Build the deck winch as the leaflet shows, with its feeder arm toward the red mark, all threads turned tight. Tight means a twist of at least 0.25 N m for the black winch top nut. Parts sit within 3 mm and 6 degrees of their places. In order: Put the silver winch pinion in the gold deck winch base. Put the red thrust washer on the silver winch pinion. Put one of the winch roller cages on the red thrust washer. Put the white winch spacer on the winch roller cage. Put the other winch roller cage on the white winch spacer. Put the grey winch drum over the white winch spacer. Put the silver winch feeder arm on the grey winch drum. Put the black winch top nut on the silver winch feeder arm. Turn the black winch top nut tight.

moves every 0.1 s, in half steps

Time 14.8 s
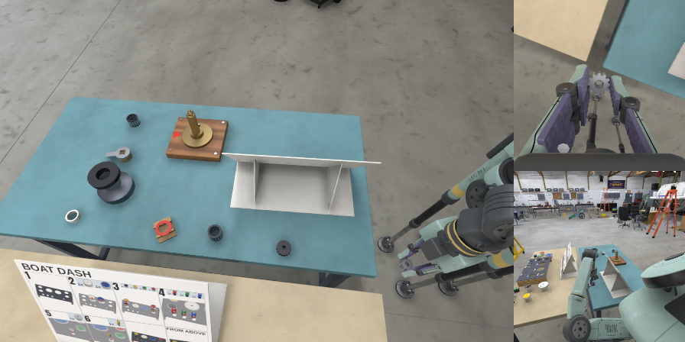C558 R580655286483599496475500597023e659639250

B498490502
B497488503
B497485505
B497483505
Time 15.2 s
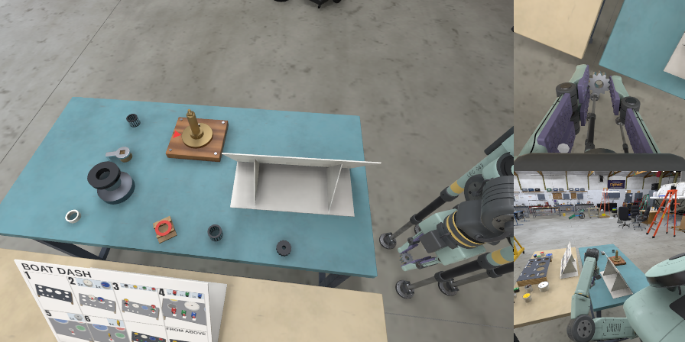C558 R581655289483599496474500597023e660639254

B496481505
R501500502 B496479506
B496477507
B495475508
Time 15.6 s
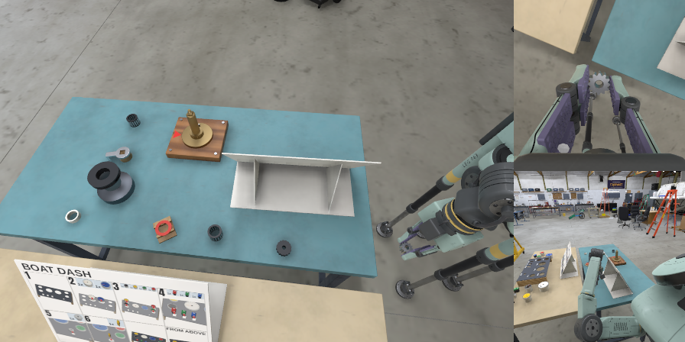C558 R582655296483599495472500596023e662639262

B494473508
B494470508
B494468509
B494467509
